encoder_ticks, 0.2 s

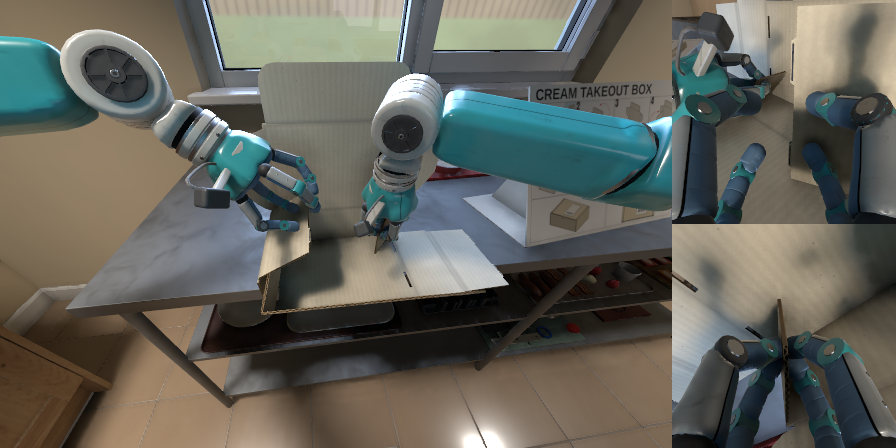R joints 44 26 -54 95 37 -94 57, 464 -136 53, 24 -6 -97, 97 9 23, 1, tips 0 -7 122, 7 0 122, 0 7 122, -8 0 123. L joints 56 38 -65 97 87 -47 12, 434 4 140, 0 -71 -71, -70 50 -50, 46, tips 0 30 123, 30 0 123, 0 -30 123, -30 0 123. Torso joints 500. Base. Head -7 39. Camera 160 -11 325, 77 -10 -63, -13 -99 0
2547,2349,1434,3131,2465,983,2697,1,0,-7,122,7,0,122,0,7,122,-8,0,123,2682,2476,1309,3153,3043,1509,2186,46,0,30,123,30,0,123,0,-30,123,-30,0,123,500,0,0,2048,1965,2491

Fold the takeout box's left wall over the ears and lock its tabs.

2547,2349,1435,3132,2466,985,2697,0,0,7,112,-15,0,106,-1,-16,105,17,1,105,2681,2476,1310,3154,3043,1509,2185,59,0,40,125,32,0,123,0,-32,123,-32,0,123,500,0,0,2048,1965,2491
